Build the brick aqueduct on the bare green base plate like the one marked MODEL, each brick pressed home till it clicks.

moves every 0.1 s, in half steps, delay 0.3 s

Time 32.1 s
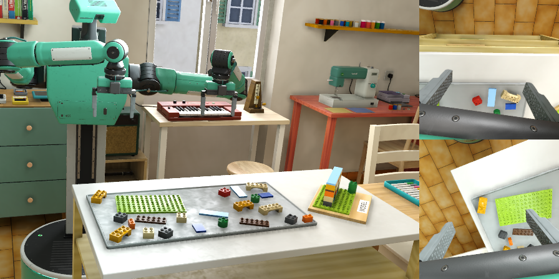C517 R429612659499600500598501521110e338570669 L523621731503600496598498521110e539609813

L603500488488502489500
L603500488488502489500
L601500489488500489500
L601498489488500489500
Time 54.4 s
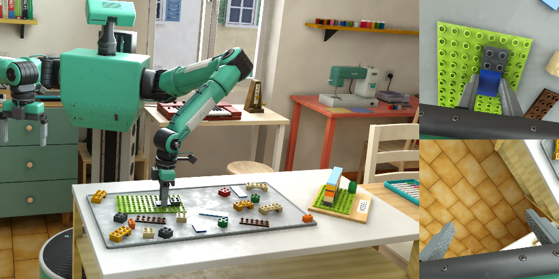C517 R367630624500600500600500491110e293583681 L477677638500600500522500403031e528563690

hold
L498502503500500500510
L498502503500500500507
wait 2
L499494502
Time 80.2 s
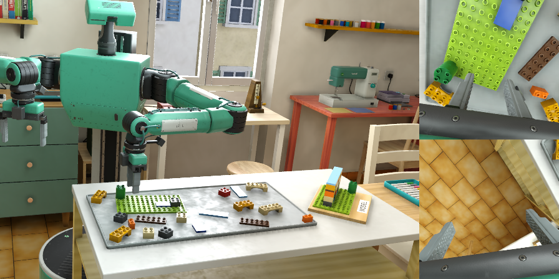C517 R367630624500600500600500491110e293582681 L456663625500600501547501412047e529608681

L561514418498470499500
L561516418498470499500
L559516422497470500500
L551514433497468500500
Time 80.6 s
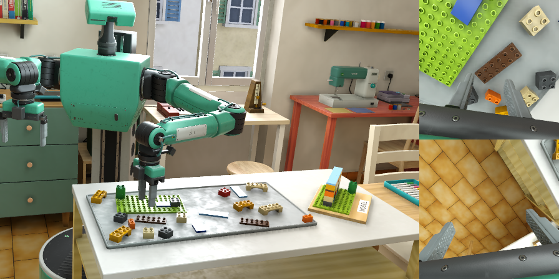C517 R367630624500600500600500491110e293582681 L469666607501600501566500425047e526610679

L539510449498470499500e468502477
L520504472498482499500e477498484
hold
hold
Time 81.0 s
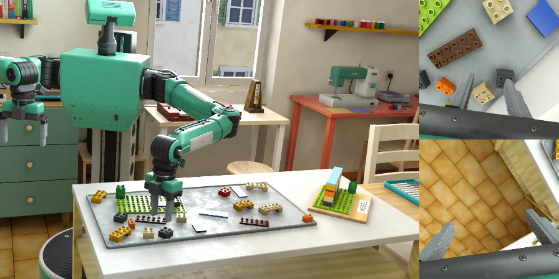C517 R367630624500600500600500491110e293582681 L481669591500600501581501442047e521611675

L499498502
hold
L499502502
L500520500
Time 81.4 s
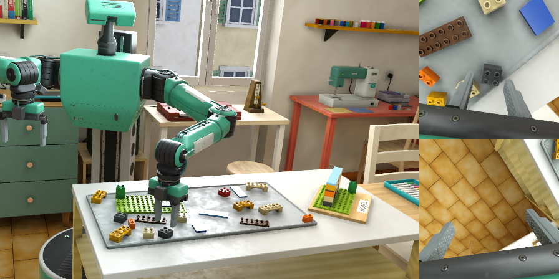C517 R367630624500600500600500491110e293582681 L482670589500600500584500446047e520610674

L502538497
L502540497
L500528500
L500512503
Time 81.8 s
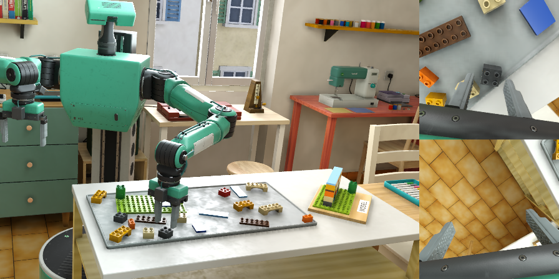C517 R367630624500600500600500491110e293582681 L483673588500600500584500446047e519612674

hold
hold
L498498503500500500460
L499498502500500500460
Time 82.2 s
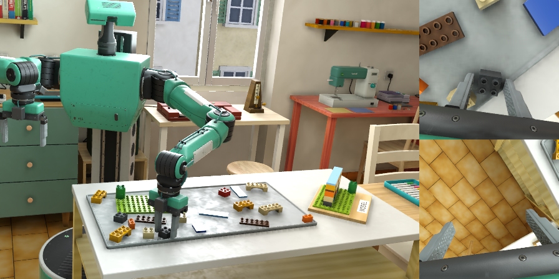C517 R367630624500600500600500491110e293582681 L483678588500600500584500446047e519614674

L499498502500500500461
hold
hold
hold
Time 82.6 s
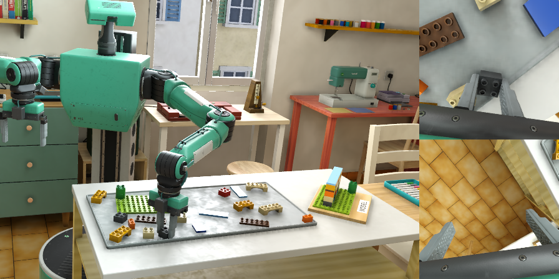C517 R367630624500600500600500491110e293582681 L483678588500600500584500446031e519614674

L498476503
L496454505500502500500
L491434523500514500500
L482430546500528500500e527470514
L474440570498536499500e540474526
L469458584501536498500e541484532
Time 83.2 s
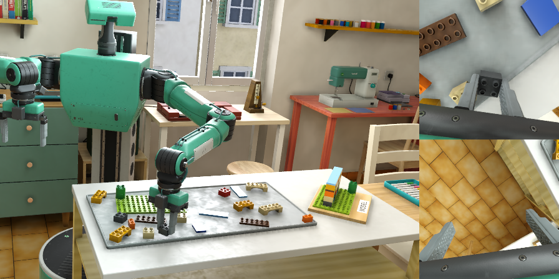C517 R367630624500600500600500491110e293582681 L483673588500600500583500445031e521612675

L466474589503534500500e538490533
L463484592502536501500
L464494595502536501500
L464504595503536500500
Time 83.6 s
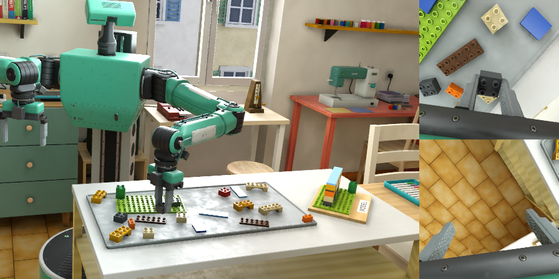C517 R367630624500600500600500491110e293582681 L478662603501600500567499426031e530607682

L463516592501536498500
L467528587500536500500
L472544569502536501500
L482552549502532501500e507514510
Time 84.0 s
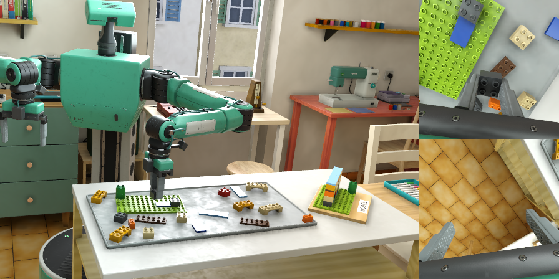C517 R367630624500600500600500491110e293582681 L471662622501600500546499411031e537608689

L491544523500520500500
L496528509500508500500
L498512503
hold
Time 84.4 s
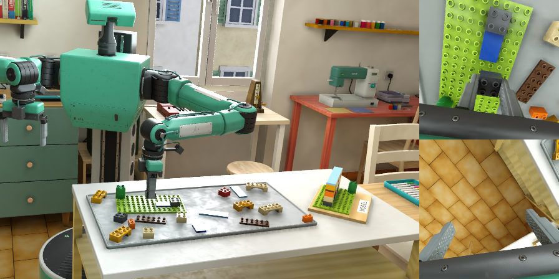C517 R367630624500600500600500491110e293582681 L466671635501600500523500403031e539611692

hold
hold
L505502504
L509508504
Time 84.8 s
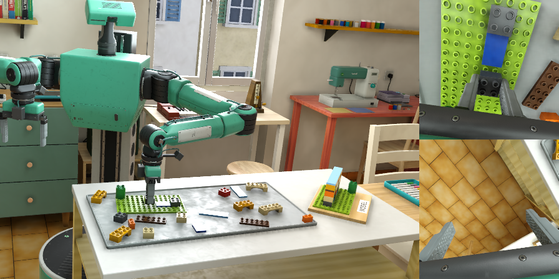C517 R367630624500600500600500491110e293582681 L466674635501600500522500402031e539611692

L508508503
L503506502
hold
L499502502
hold
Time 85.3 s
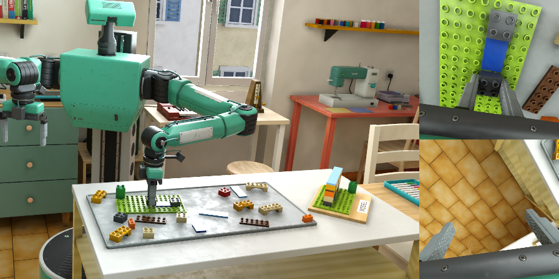C517 R367630624500600500600500491110e293582681 L467675635500600500522500402031e540612693

L499500502
hold
hold
L500508503
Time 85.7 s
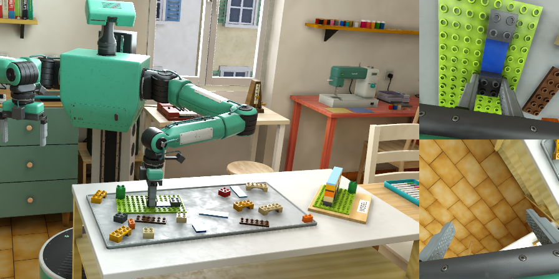C517 R367630624500600500600500491110e293582681 L467676635500600500522500402031e540612693

L500514503
L500518503
L500518503
hold
hold
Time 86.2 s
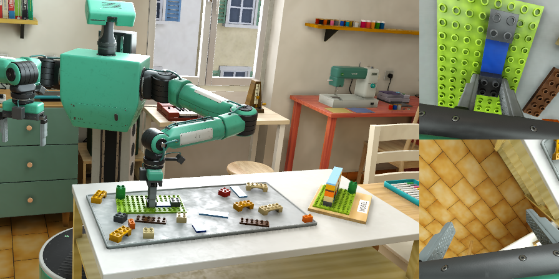C517 R367630624500600500600500491110e293582681 L467677635500600500522500402031e540613693

L500508503
L499502504501500498515
L499500504
hold
hold
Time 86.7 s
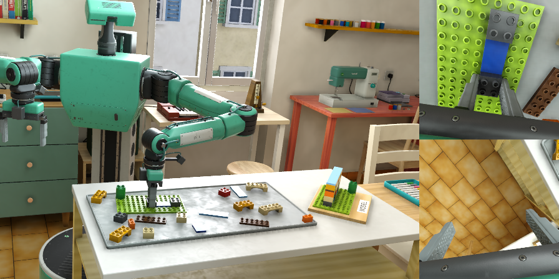C517 R367630624500600500600500491110e293582681 L467677635500600500522500402031e540613693

L499494502
L499476502
L500458500500504500500
L511456491500516500500
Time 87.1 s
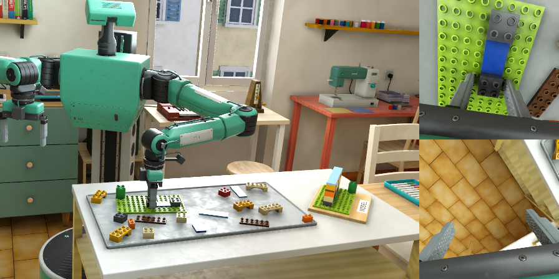C517 R367630624500600500600500491110e293582681 L467677636501600500522500402046e540613693

L523464482500530500500
L533478475500538500500
L538486471498542499500
L541494470498542499500
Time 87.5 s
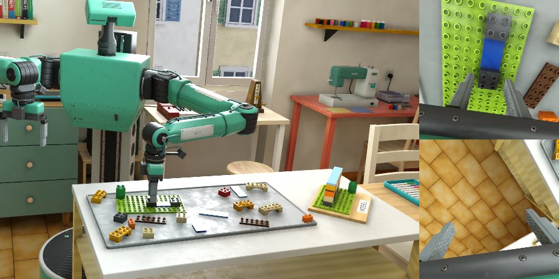C517 R367630624500600500600500491110e293582681 L468671635501600501517500401046e541611693

L541496470500540500500e502492501
L540496472500540500500
L539496469498540499500
L539498469498540499500
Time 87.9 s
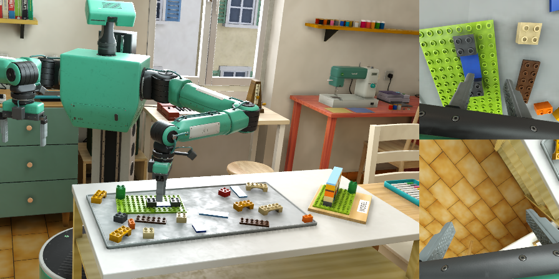C517 R367630624500600500600500491110e293582681 L477668628501600500484500401046e542609695

L539500469498540499500
L538500471500542500500
L538500471500540500500
L539500469498540499500
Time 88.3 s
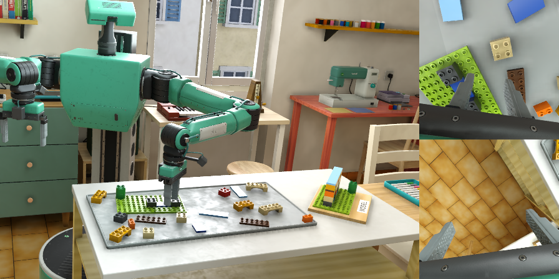C517 R367630624500600500600500491110e293582681 L486668621501600500457501410046e542608695

L539500469498540499500
L541502470498542499500
L540502472500540500500e491498489
L540502472500540500500e489494485
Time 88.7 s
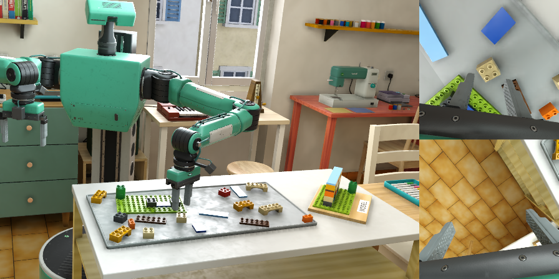C517 R367630624500600500600500491110e293582681 L494668614500600500432500426046e542609694

L538500471498540499500
L532500473498540499500
L524500480498538499500
L513500492498524499500
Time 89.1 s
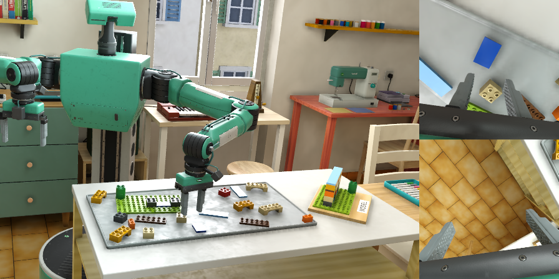C517 R367630624500600500600500491110e293582681 L503669607500600501414500449046e540608692

L503498500500510500500
L499498502
hold
L499502502
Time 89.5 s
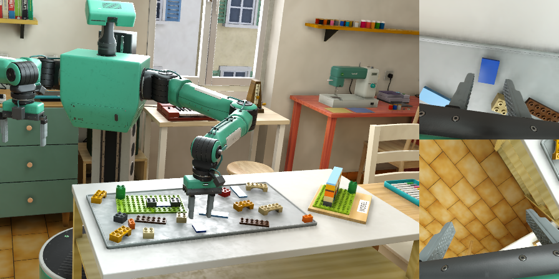C517 R367630624500600500600500491110e293582681 L507670604500600500405500469046e540608691

L498524503
L498544503
L500544503
L499530502498498499500
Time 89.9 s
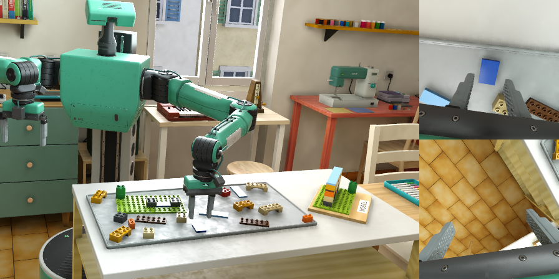C517 R367630624500600500600500491110e293582681 L507671603500600500405500470046e539609691

L498514503
hold
hold
L499496502500502500460
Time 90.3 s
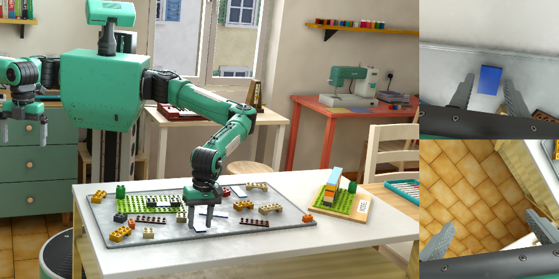C517 R367630624500600500600500491110e293582681 L507679604500600500405500469046e539612691

L499496502500502500460
L499496502500500500460
hold
hold
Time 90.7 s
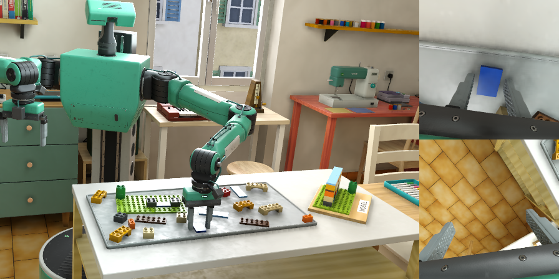C517 R367630624500600500600500491110e293582681 L507679604500600500405500469032e539612691

hold
L499486502
L496472502500498500500
L487458508500484500500
L474448516500468500500
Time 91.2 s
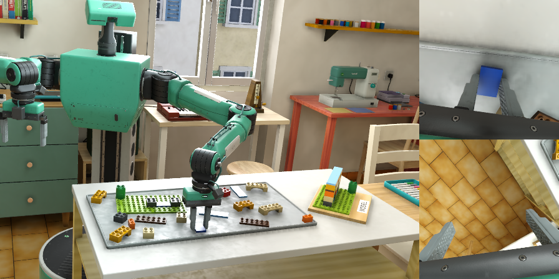C517 R367630624500600500600500491110e293582681 L507679604500600500405500469031e539612691

L462450522500460500500e501478498
L453458528500460500500e500482497
L446468530500460500500
L444476533500460500500
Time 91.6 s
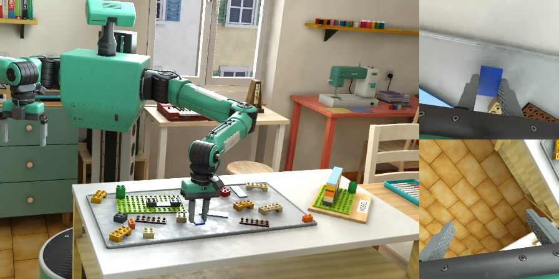C517 R367630624500600500600500491110e293582681 L504671605500600500411500455031e540608692

L444482533502460501500
L442482532502460501500
L439484533500460500500
L438488534500460500500
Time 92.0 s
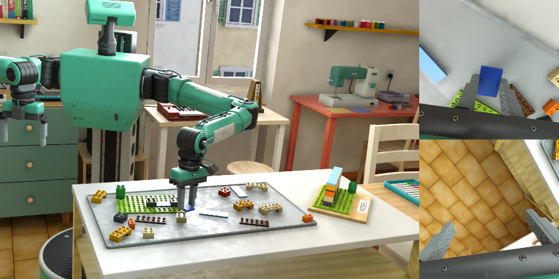C517 R367630624500600500600500491110e293582681 L493665612501600500428500431031e540607692

L441492534500460500500
L441494534502458501500e489498487
L441496534502458501500e488500486
L441500534500460500500e486504485
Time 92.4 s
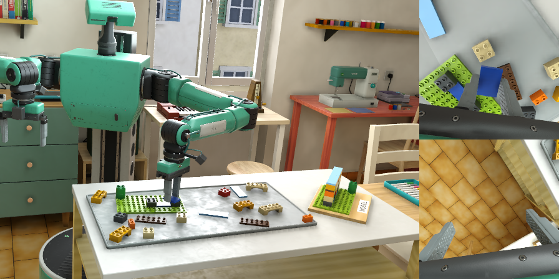C517 R367630624500600500600500491110e293582681 L481662618501600500450500413031e539607691

L440504535500460500500e485508484
L441510534500460500500e481504479
L442516532500460500500e481512482
L446522530500460500500e480516480
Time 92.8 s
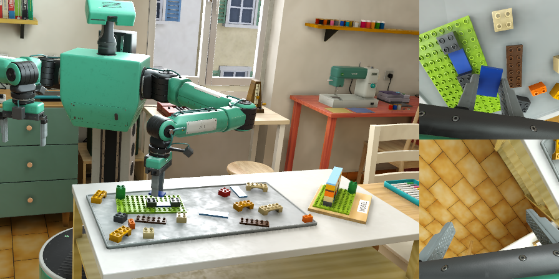C517 R367630624500600500600500491110e293582681 L469662625501600500478500402031e537607688

L461530524500458500500
L476540517500462500500
L487538508499476502500
L495534504
